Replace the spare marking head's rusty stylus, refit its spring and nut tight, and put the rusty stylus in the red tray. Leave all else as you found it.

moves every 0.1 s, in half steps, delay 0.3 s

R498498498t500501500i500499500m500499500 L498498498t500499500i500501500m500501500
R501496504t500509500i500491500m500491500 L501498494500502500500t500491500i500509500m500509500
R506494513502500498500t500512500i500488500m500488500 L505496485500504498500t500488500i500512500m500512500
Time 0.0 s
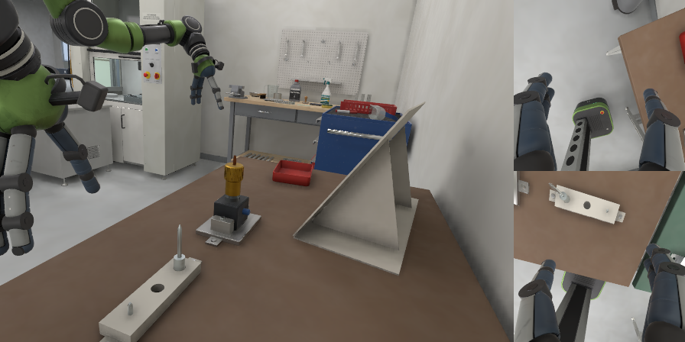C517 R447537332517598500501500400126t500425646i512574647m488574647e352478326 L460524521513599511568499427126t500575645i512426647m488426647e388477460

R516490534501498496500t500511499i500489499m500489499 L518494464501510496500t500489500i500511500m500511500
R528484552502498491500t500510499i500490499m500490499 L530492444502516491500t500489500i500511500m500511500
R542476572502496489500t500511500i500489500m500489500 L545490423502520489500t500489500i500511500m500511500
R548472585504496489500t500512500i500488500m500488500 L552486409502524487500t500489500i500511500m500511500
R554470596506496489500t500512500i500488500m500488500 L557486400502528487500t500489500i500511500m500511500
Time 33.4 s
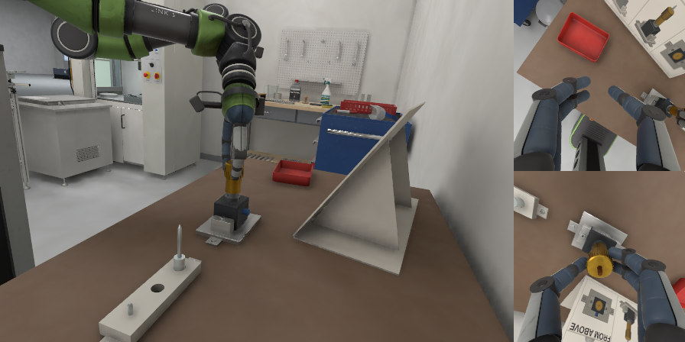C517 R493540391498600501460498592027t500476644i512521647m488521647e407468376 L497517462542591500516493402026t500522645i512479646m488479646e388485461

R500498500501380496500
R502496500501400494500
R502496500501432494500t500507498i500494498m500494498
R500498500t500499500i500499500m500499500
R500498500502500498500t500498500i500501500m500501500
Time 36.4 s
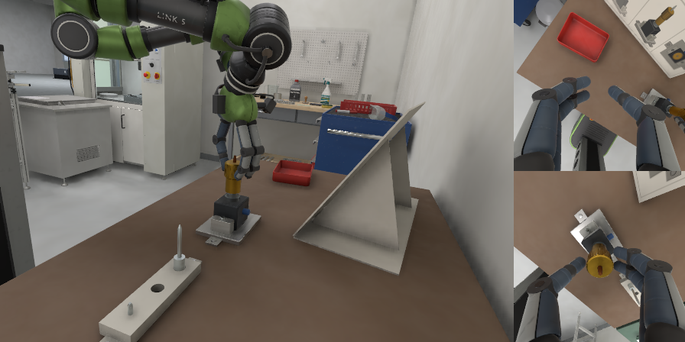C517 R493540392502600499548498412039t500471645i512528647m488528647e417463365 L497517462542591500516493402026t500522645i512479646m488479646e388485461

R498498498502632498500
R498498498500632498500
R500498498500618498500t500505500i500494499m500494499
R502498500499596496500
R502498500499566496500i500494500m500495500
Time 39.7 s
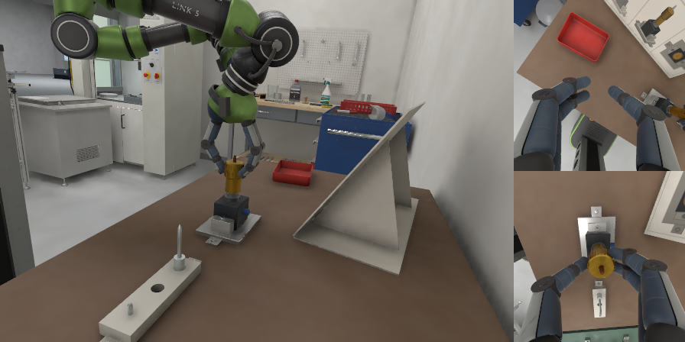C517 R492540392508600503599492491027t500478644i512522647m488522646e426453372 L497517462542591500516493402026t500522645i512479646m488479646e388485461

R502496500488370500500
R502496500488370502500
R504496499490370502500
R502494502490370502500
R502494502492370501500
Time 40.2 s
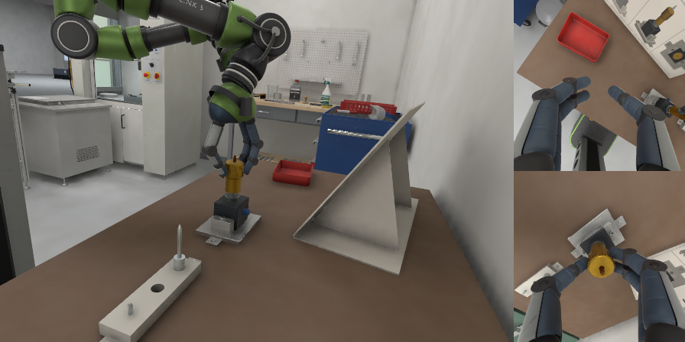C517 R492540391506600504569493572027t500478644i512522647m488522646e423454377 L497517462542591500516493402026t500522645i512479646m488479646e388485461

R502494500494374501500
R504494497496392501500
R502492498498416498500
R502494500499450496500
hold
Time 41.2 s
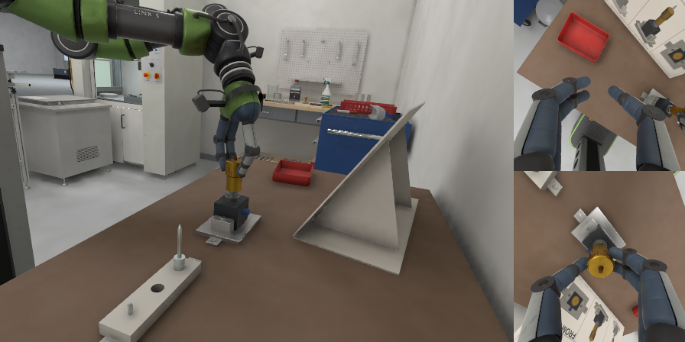C517 R493539391499600500444500583027t500477645i512521646m488522646e404470375 L497517462542591500516493402026t500522645i512479646m488479646e388485461

R498472498
R498458498
R498446500
R498430498
R494416499
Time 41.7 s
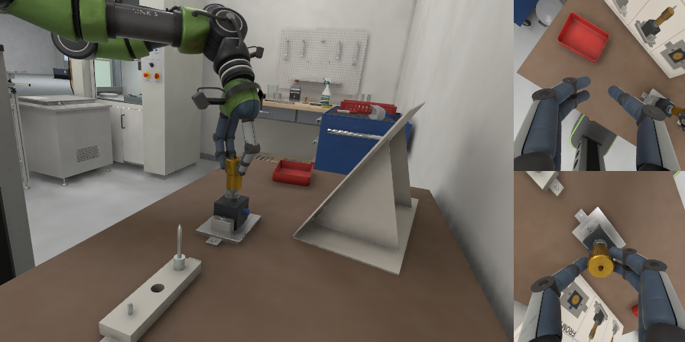C517 R493536391500600500443500582027t500477645i512522647m488522646e403471374 L497517462542591500516493402026t500522645i512479646m488479646e388485461

R479416494
R455430488
R423468478
R397506470
R384536466
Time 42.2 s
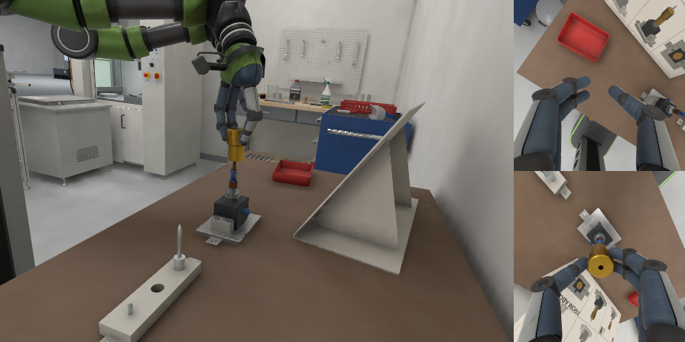C517 R492521391500600500443500582027t500477645i512521647m488522646e400473373 L497517462542591500516493402026t500522645i512479646m488479646e388485461

R386552466
R405574473t500513496i500488496
R431598480
R461616489
R483622495
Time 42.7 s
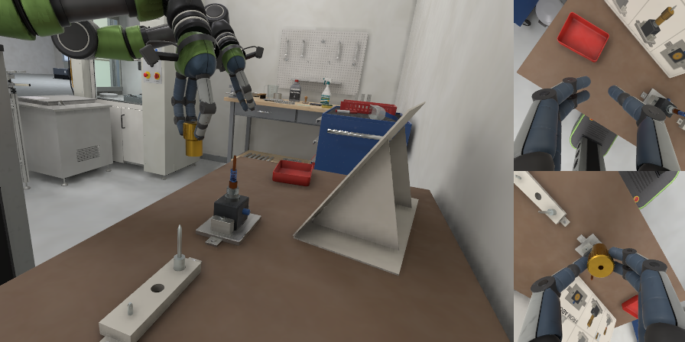C517 R470525385500600500443500582027t500477645i512521647m488522646e379482365 L497517462542591500516493402026t500522645i512479646m488479646e388485461

R494612499
R496594501
R496566501502500500500
R498542498
R498524498
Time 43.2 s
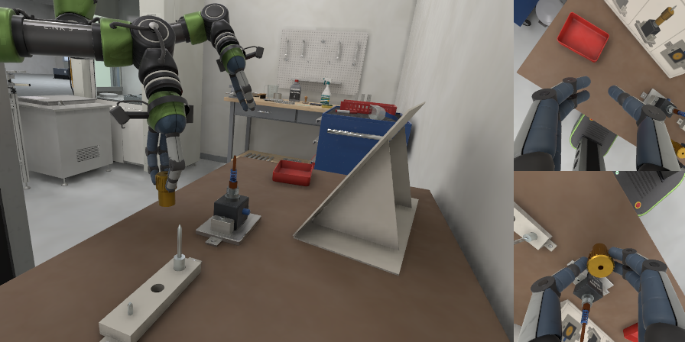C517 R463550383499600499443500582027t500477645i512521646m488522646e375483364 L497517462542591500516493402026t500522645i512479646m488479646e388485461

R498516498
R498510498
hold
hold
hold
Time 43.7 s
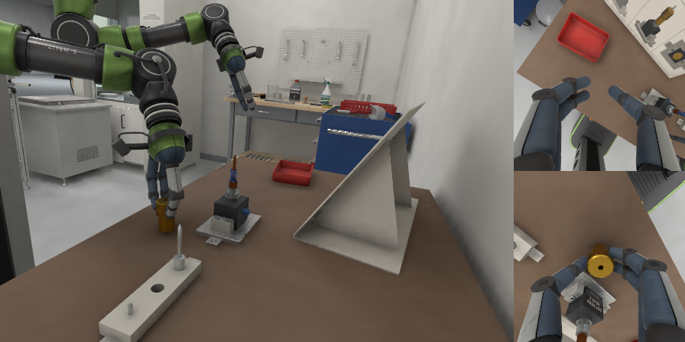C517 R463559383499600500443500582027t500477645i512521646m488522646e376483364 L497517462542591500516493402026t500522645i512479646m488479646e388485461

Rt500507498i500494498m500494498
Rt500501500i500500501m500500501
Rt500499500i500501500m500502500
Rt500498500i500503500m500503500
Rt500497500i500504500m500504500
Rt500497500i500504500m500503500
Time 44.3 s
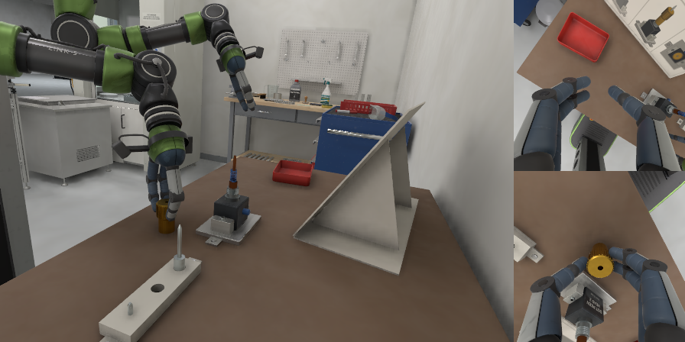C517 R463559383500600500443500582030t500475645i512522647m488523647e376483364 L497517462542591500516493402026t500522645i512479646m488479646e388485461

hold
Ri500503500m500502500
Rt500499500
Rt500499500
R498492500t500497500i500502500m500502500
R498480500
R500454500
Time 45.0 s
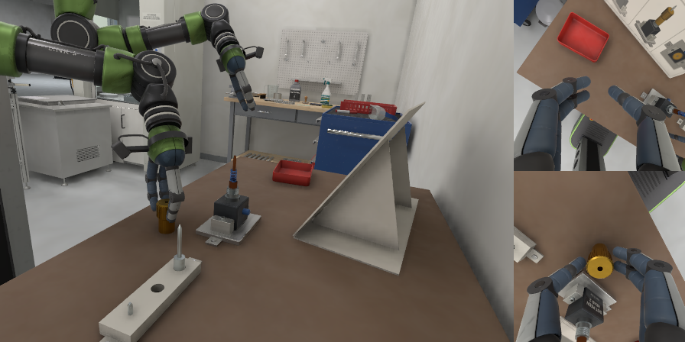C517 R463559383500600500443500582039t500472645i512528647m488528647e376483364 L497517462542591500516493402026t500522645i512479646m488479646e388485461

R502424500500500498500m500501500
R515402503502500491500t500504500i500495500m500495500
R536394510505500483500
R560396515506500477500t500504500i500495500m500495500
R579404520505500475500t500504500i500495500m500495500
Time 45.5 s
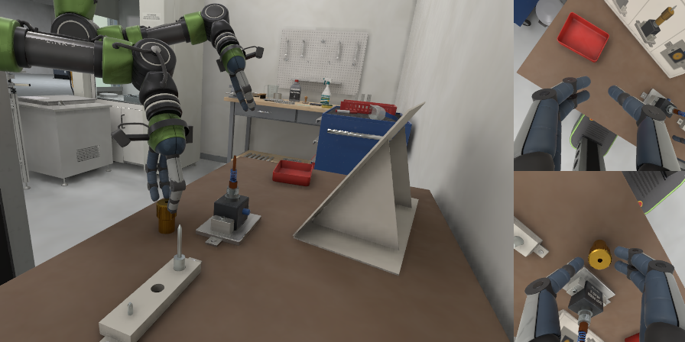C517 R464552383500600500443500582043t500469645i512530647m488529647e375483364 L497517462542591500516493402026t500522645i512479646m488479646e388485461

R594418523503500485500t500504500
R602438526499500506500t500504500
R598466527494500521500t500503499i500497499m500497499
R581498522493500526500t500502500i500497500m500497500
R554528515495500519500t500503499i500497499m500498499
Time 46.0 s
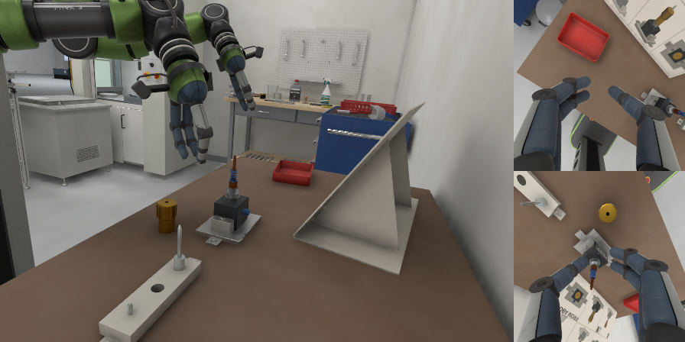C517 R480529387514599504444505582029t500476645i512522647m488522647e385480368 L497517462542591500516493402026t500522645i512479646m488479646e388485461

R523548506498500511500t500508498i500494498m500494498
R504558499t500500501i500499500m500499500
R495556497t500503499i500496499m500497499
R496546499t500497501i500503501m500503501
R498530498t500499501i500502501m500502501
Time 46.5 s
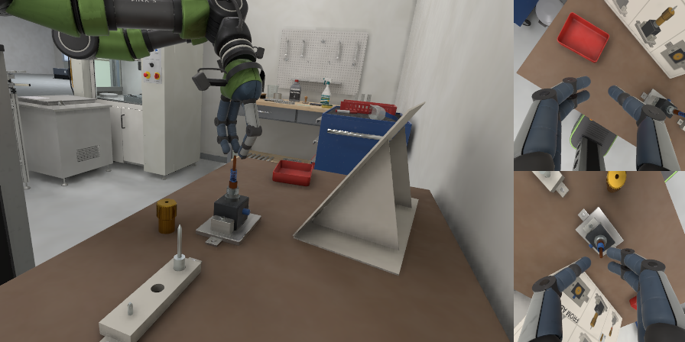C517 R494532391500600500443500582020t500481644i512518646m488518645e403471374 L497517462542591500516493402026t500522645i512479646m488479646e388485461

R498518500
Rt500499501
hold
hold
hold
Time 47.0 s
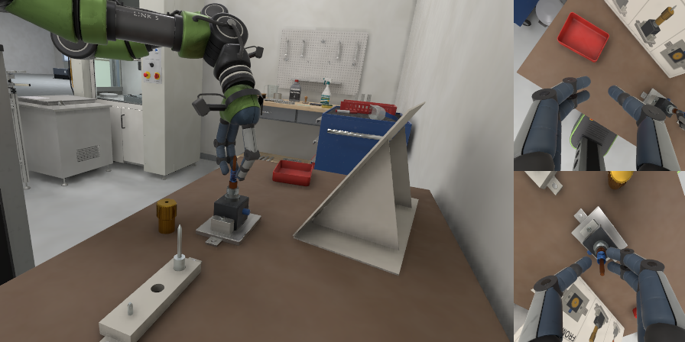C517 R494541391500600500443500582021t500480645i512519646m488519646e404470375 L497517462542591500516493402026t500522645i512479646m488479646e388485461

hold
hold
hold
hold
R497498496
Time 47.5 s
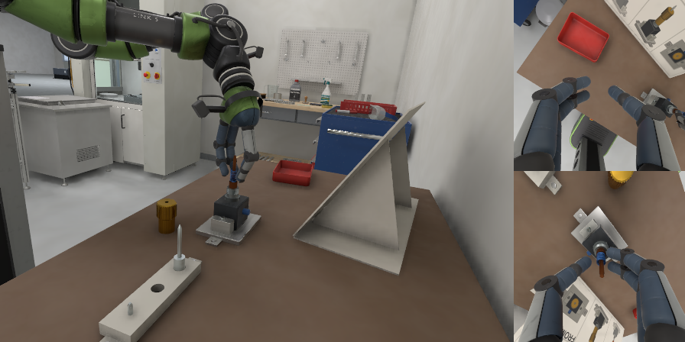C517 R494541391500600500443500582022t500480646i512519646m488519646e404470374 L497517462542591500516493402026t500522645i512479646m488479646e388485461

R497498494t500504500i500496500m500497500
Rt500505500i500495500m500496500
Rt500505500i500495500m500496500
R495498497t500505500i500495500m500496500
Rt500505500i500495500m500496500
Rt500505500i500495500m500496500
Rt500505500i500495500m500496500
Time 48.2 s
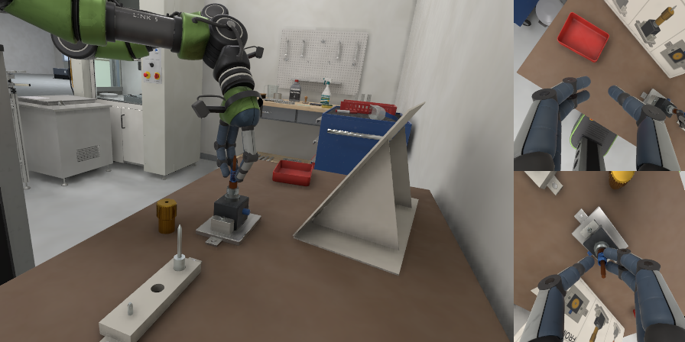C517 R494541390500600500443500582013t500485646i512514647m488515646e404471374 L497517462542591500516493402026t500522645i512479646m488479646e388485461

Rt500505500i500495500m500496500
Rt500502500i500499500m500499500
Rt500503498i500498499m500498499
Ri500498498
hold
hold
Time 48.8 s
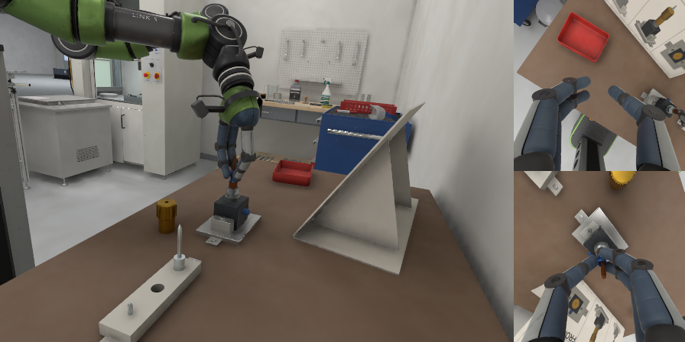C517 R493541390500600500443500582003t500490646i512509647m488512647e404471374 L497517462542591500516493402026t500522645i512479646m488479646e388485461

hold
R498488498
R498474498
R498460498
R498448498
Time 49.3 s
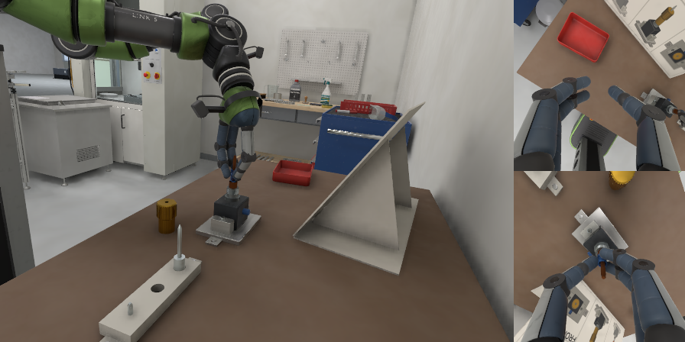C517 R493541390500600500443500582003t500490645i512509646m488512647e404471374 L497517462542591500516493402026t500522645i512479646m488479646e388485461

R498444498
R498440498
R495436495500500498500
R491434483499500494500
R479454451499500484500
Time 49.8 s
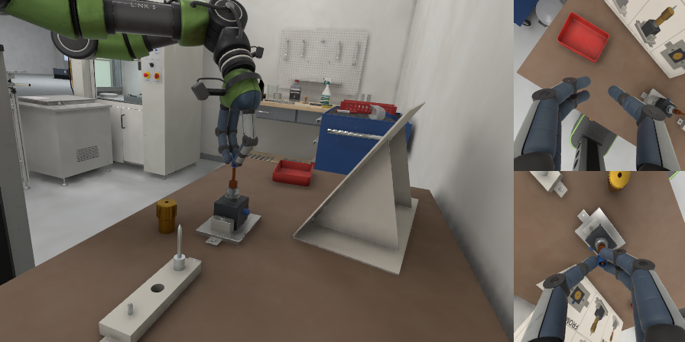C517 R493532390500600500443500582003t500490645i512509646m488512647e402472374 L497517462542591500516493402026t500522645i512479646m488479646e388485461

R465478419501500471500 L497498496
R455498397501500461500 L495498485500502502500
R451506387501500459500 L494498469501506504500
R450512385499500464500 L493500442504512509500
R452518385499500472500 L495504418504518513500
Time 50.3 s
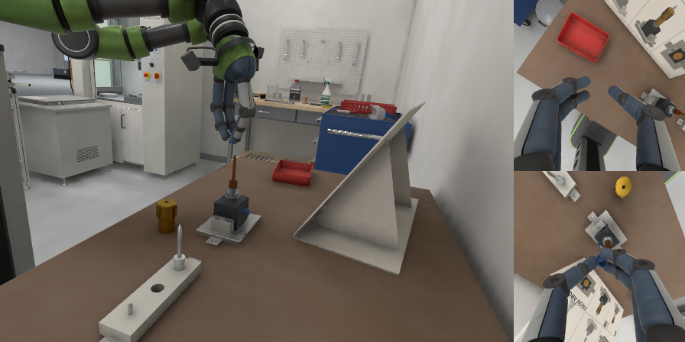C517 R490522381512599500444506582003t500490645i512509646m488512647e389479366 L497517462542591500516493402026t500522645i512479646m488479646e388485461

R455524386499500486500 L495508393506522519500
R457530386500500500500 L494508381504524522500
R459536388499500516500 L493508373504526522500
R461540389499502529500 L493508373504526522500
R461542389499502537500 L491508372504526522500
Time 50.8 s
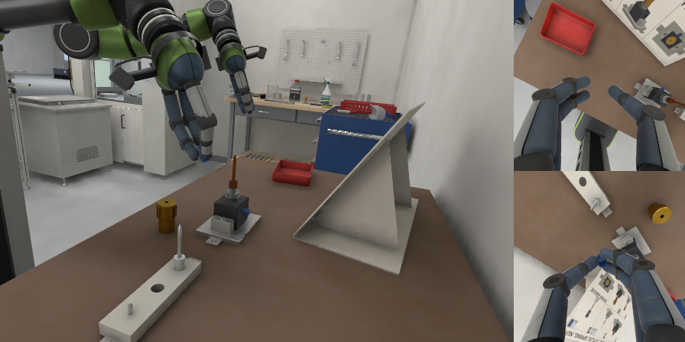C517 R480525356532595501446518582003t500490645i512509646m488512647e367485357 L496518445533594499505497400026t500522645i512479646m488479646e393485461

R462544393499500539500 L491508372504526522500
R467550410498500533500 L491506372504528522500
R473558432499500527500 L491506374504528522500
R485566460499500516500 L492508377504526522500
R490572481m500497498 L491514386504524520500
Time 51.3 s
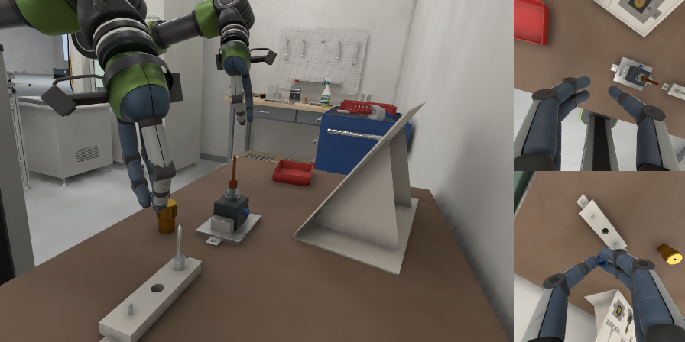C517 R473534334512599500444507582003t500490645i512509646m488512647e370484355 L494520420518598498488500401026t500522645i512479646m488479646e404484458

R495566495 L494532412503518516500
R496552501 L495548442502512510500
R498534500 L495556472
R498520502 L496552491
L498538500
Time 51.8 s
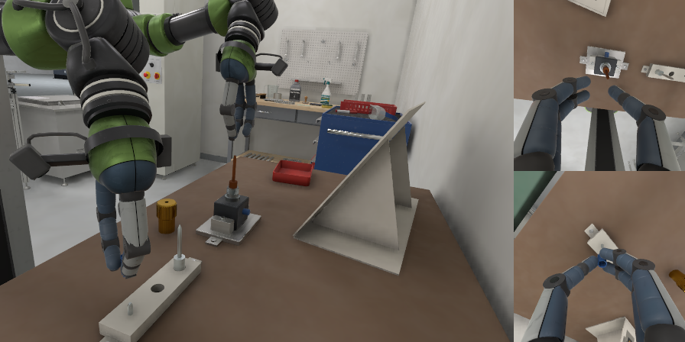C517 R469549324499600500443499582002t500490645i512509646m488511646e374483353 L493524394502600500469501405026t500522645i512479646m488479646e419479447

L498524502
R498500500 L498512502
hold
hold
hold
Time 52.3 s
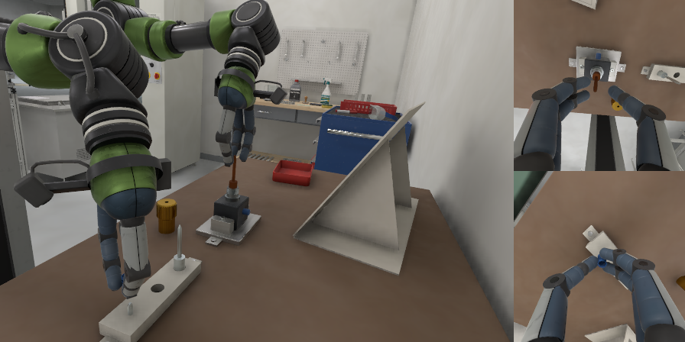C517 R469554324500600500443500582002t500490645i512509646m488511646e375483353 L492534390500600500467500406026t500522645i512479646m488479646e421479446

hold
hold
R498498502 L498498502
hold
R498500502
L498500502
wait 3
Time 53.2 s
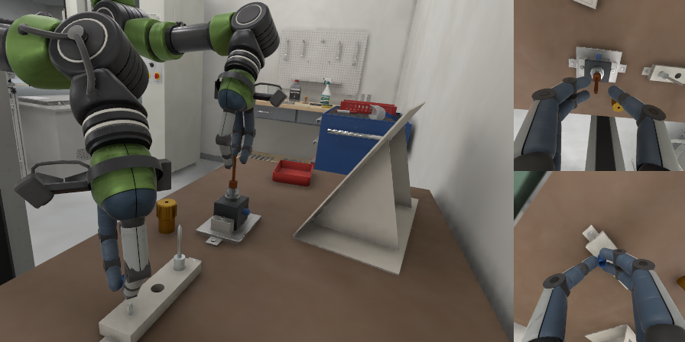C517 R469554324500600500443500582002t500490645i512509646m488511646e375483353 L492535390500600500467500406026t500522645i512479646m488479646e421479446

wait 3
R498506502502500502500 L498508502t500498500i500501500m500501500
R497512505505500503500m500498500 L498520502t500493498i500505499m500505499
R497518505507500503500 L498534502t500497499i500502499m500502499
R498522502 L500542502t500493497i500506498m500506498
R498522500 L498542502t500503501i500499501m500499501
R498522500 L498534502
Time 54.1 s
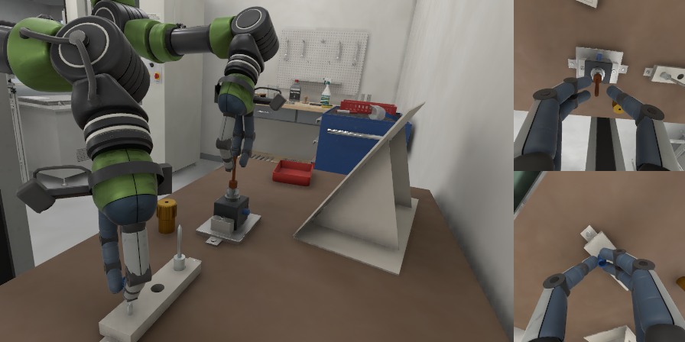C517 R469556325498600502443497582003t500490645i512509646m488511646e376483353 L493538391500600500467500406018t500517644i512482646m488482646e421479446

R498516500 L498524500500500500500
R498512502 L498516500
R498506502 L498510500
hold
R498500500
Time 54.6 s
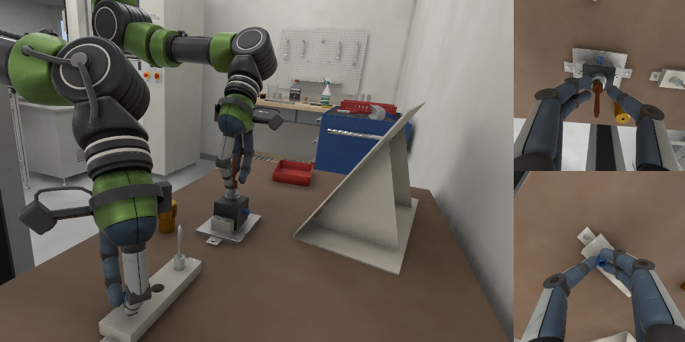C517 R469561325498600503443496582003t500490645i512509646m488511646e377483352 L493545391500600500467500406022t500520645i512481647m488481647e422478446

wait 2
Rt500502499m500498499 Lt500496500i500504500m500504500
Rt500501500i500499500m500499500 Li500505500m500505500
Rt500499500i500501500m500501500 Lt500495500i500505500m500505500
Rt500498500i500502500m500503500 Lt500495500i500505500m500505500
Rt500496500i500504500m500504500 Lt500495500i500505500m500505500
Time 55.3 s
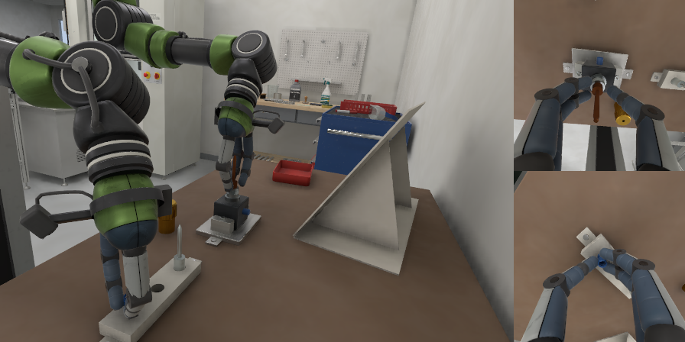C517 R469561325498600503443496582003t500490645i512509646m488511646e377483352 L493546391500600500467500406021t500519645i512482647m488482647e422478446

Rt500495500i500505500m500505500 Lt500495500i500505500m500505500
Rt500492500i500508500m500506500 Lt500499499i500501499m500502499
Rm500504500 Lt500497498i500504498m500504498
Lt500494497i500506497m500506497
hold
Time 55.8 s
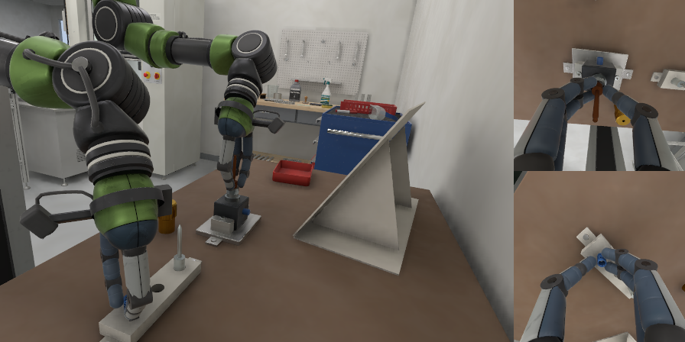C517 R469561325498600503443496582012t500485645i512514646m488516646e377483352 L493546391500600500467500406008t500513646i512488647m488487648e422478446

hold
Lt500496499
hold
hold
R498486500 L498488500
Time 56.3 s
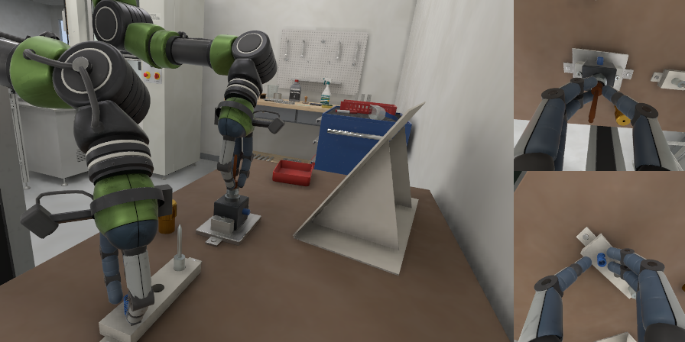C517 R469561325498600503443496582022t500480645i512519646m488519646e377483353 L493546391500600500467500406007t500512645i512488647m488488647e422478446

R498470500 L498478500
R501438506 L498468500
R503416516t500498500i500502500m500501500 L496462501
R515414546498500498500 L499452504
R525428579t500499500i500501500m500501500 L503446516500498498500
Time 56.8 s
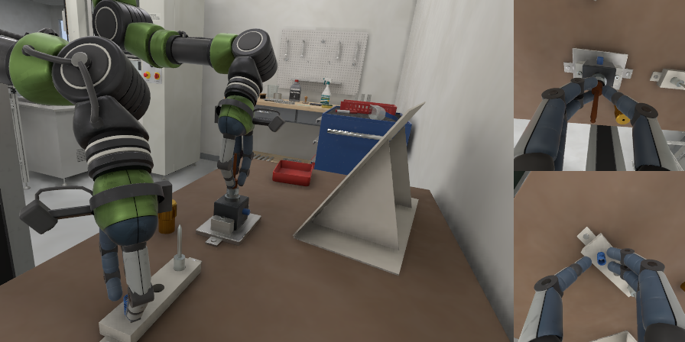C517 R469558325498600503443496582022t500480645i512519647m488519646e376483353 L493544391500600500467500406006t500512645i512489646m488488647e421478446

R535446603496500499500 L517460546499496494500
R538466609496500499500 L531482578498492490500
R530504586 L539500603497490486500
R518544556498500498500 L543510614497490486500
R507572527 L544512616497490484500
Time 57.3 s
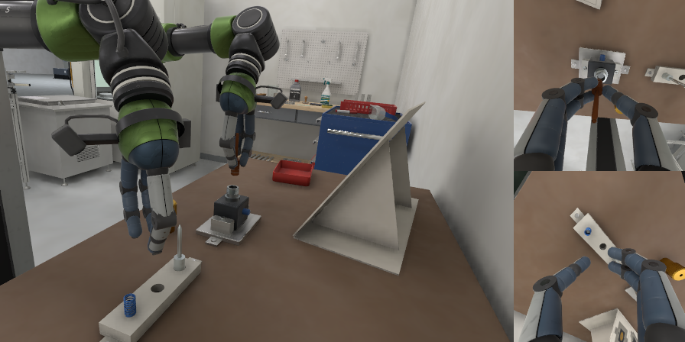C517 R474542339500600501443499582025t500478645i512520647m488520647e378483356 L494535395502600500468501405006t500512645i512489646m488488647e420479449

R499582508 L544512616497490484500
R498574500t500504499i500497499m500497499 L543512614497490482500
R498558498t500501500i500499500m500499500 L546512616499488482500
R498538500t500503499i500498499m500498499 L544514616499488484500
R498524500t500499500i500500501m500500501 L544512616499488484500t500495498i500504499
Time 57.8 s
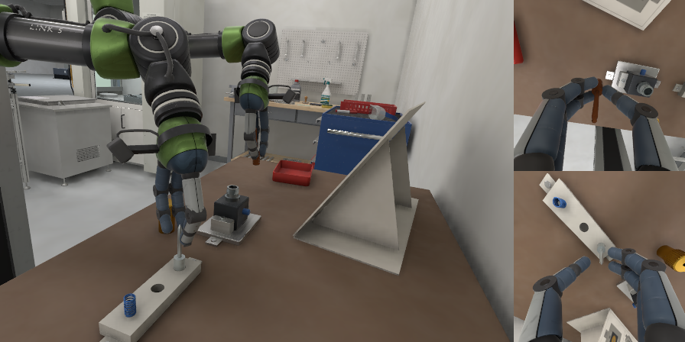C517 R477554349500600499443500582024t500479645i512520647m488520646e383481358 L505537420513599497476501403006t500512645i512489646m488488647e417481457

R498512500 L544512616499490484500
Rt500499501 L544512616499490484500
L546512616499490484500
L546512616497488482500
L543510614497488482500
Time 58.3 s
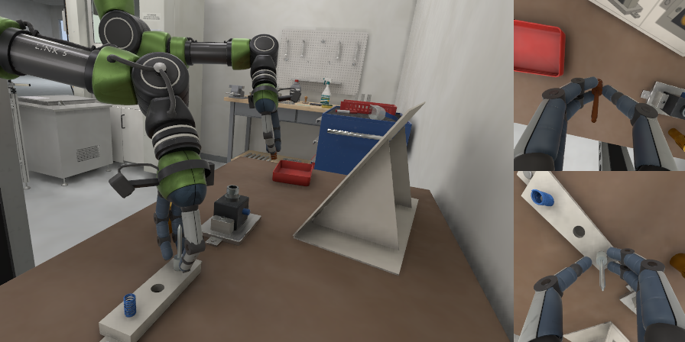C517 R478561349500600500443500582022t500480645i512519647m488519647e384481358 L516540446526597497484501401006t500512645i512489647m488488647e418481463

L540510609499488484500
L533508590500492488500
L525506569500494490500
L517502548499496492500
L512500532499496494500
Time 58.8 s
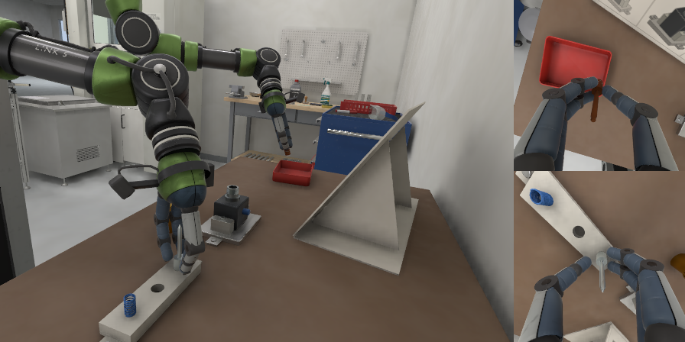C517 R478561349500600500443500582022t500480646i512519647m488519647e384481358 L526543471538593497493500400006t500512645i512489647m488488647e424478470

L506498519
hold
L498498500502500500500
hold
hold
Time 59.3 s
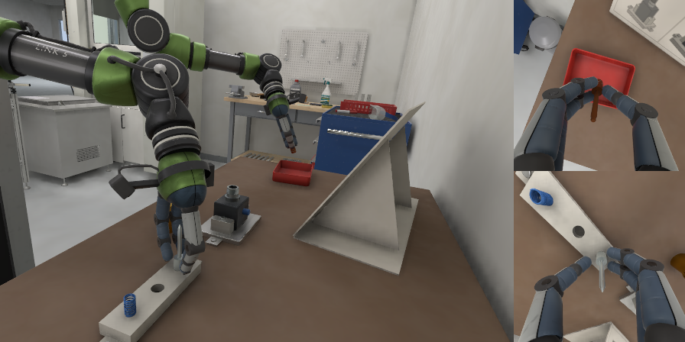C517 R478561349500600500443500582022t500480646i512519647m488519647e384481358 L530544481542591497495499400006t500512645i512489647m488488647e427477473

hold
hold
R498498498
R497498496 L497496496
hold
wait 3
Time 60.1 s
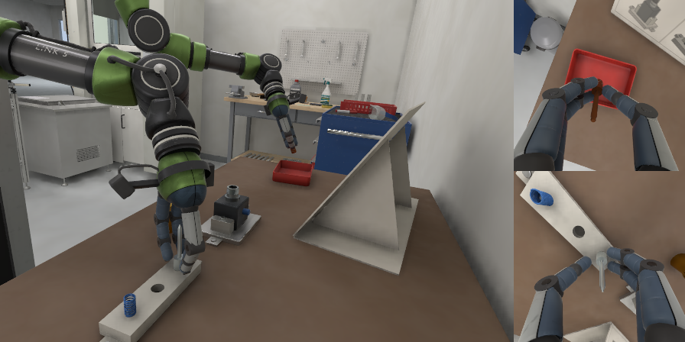C517 R478561348500600500443500582022t500480646i512519647m488519647e384481358 L530544480542591498495500400006t500512645i512489647m488488647e427477473

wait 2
R498500498t500506500i500494500m500494500
R498500498502500500500
Rt500506500i500494500m500494500
Rt500506500i500494500m500494500
Rt500506500i500494500m500494500
Rt500501499i500493499m500498499
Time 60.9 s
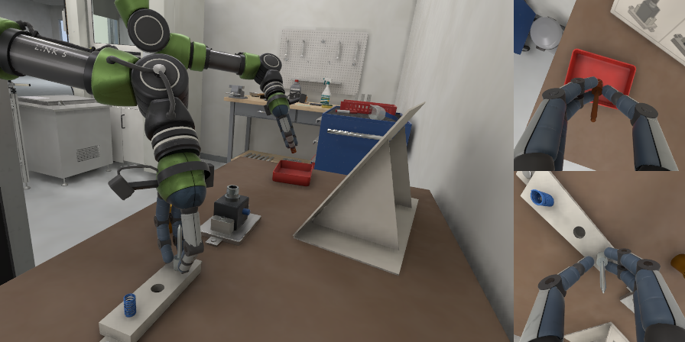C517 R478561348500600500443500582011t500485646i512514647m488514647e384481358 L530544480542591498495500400006t500512645i512489647m488488647e427477473

Rt500503498i500497498m500496498
Rt500507497i500496498m500493497
Ri500497498m500494498
Rt500506498m500495498
R498490498
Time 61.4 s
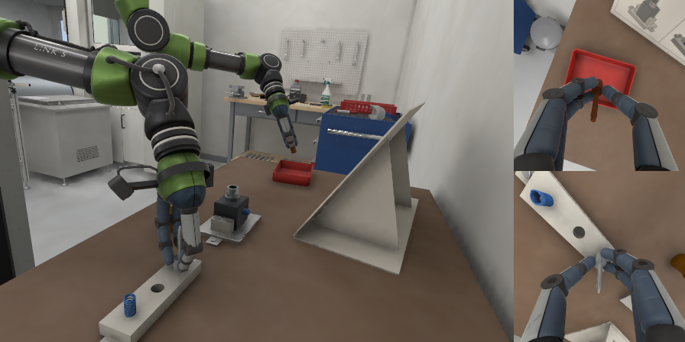C517 R477561348500600500443500582006t500487646i512510647m488512647e384481358 L530544480542591498495500400006t500512645i512489647m488488647e427477473

R498480498m500494498 L496498499
R498468498
R498458498
R498438498
R499420504i500495498
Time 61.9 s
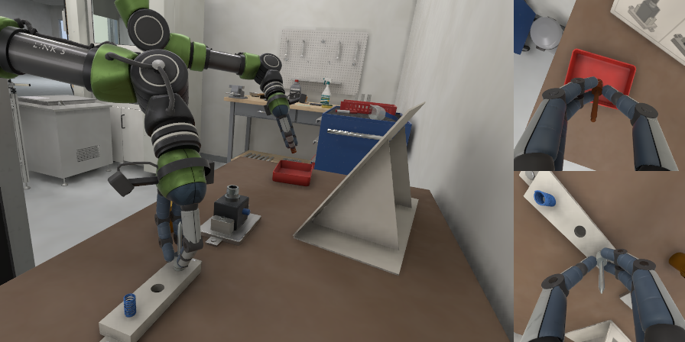C517 R478559348500600500443500582006t500488646i512511647m488512647e383481358 L530544480542591498495500400006t500512645i512489647m488488647e427477473

R507412525502500491500t500507497m500493497
R516416552505498481500
R523430579507498472500
R528442595507500472500
R533454604507500480500
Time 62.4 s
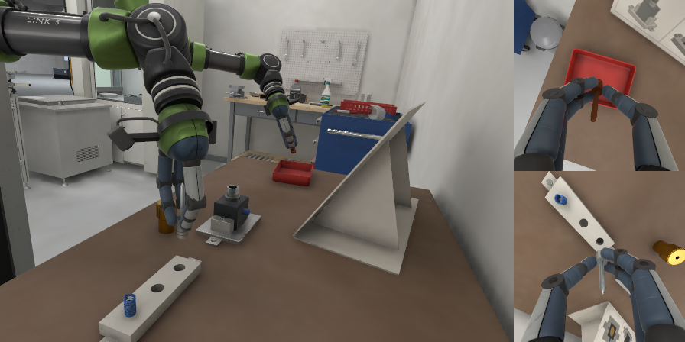C517 R479543352505600501443502582005t500489645i512510647m488512647e380482358 L530544480542591498495500400006t500512645i512489647m488488647e427477473

R538464607505500493500
R540474607502500510500
R542482604500500524500
R537492593498500531500
R529504578499500529500
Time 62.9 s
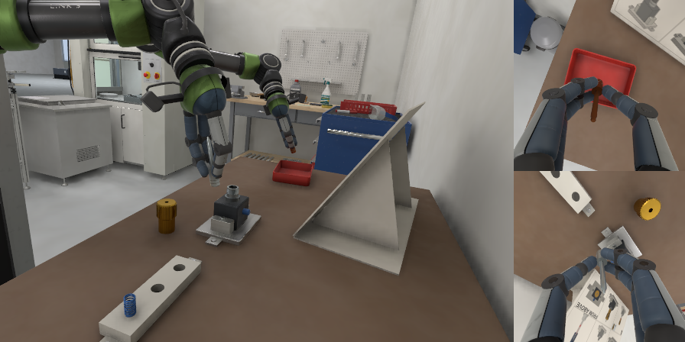C517 R487533375516599505444505582005t500489645i512510647m488512647e385481364 L530544480542591498495500400006t500512645i512489647m488488647e427477473

R515518550500500520500
R504528524
R499528504
R496522499
hold
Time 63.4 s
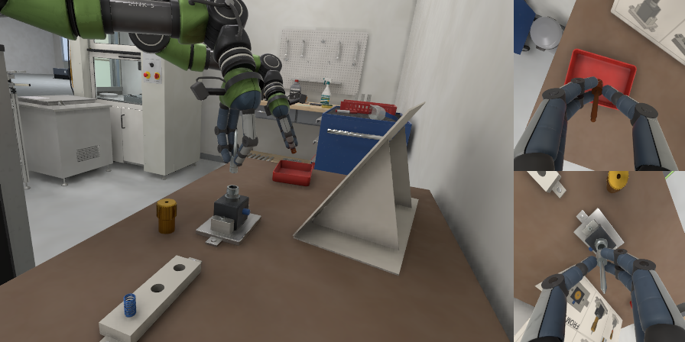C517 R493535390498600504444496582005t500489645i512510647m488512647e403471373 L531545480542591498495500400006t500512645i512489647m488488647e426477473

hold
hold
hold
hold
hold
